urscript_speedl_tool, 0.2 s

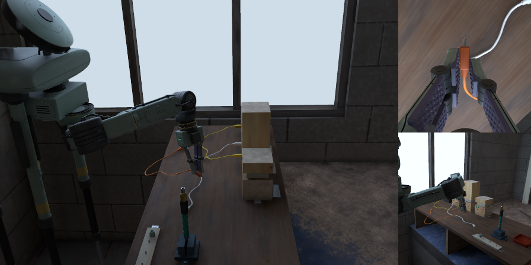R -42 687 1219, 14 97 -22, -83 -1 -56, 11. Base. Camera 768, -2 41 91, 100 5 0

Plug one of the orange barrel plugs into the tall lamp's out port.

speedl(in_tool([-0.032, -0.128, -0.008, 0.18, 0.04, -0.65]), a=5)
rq_move(254)
set_base([0.000, 0.000, 0.00])
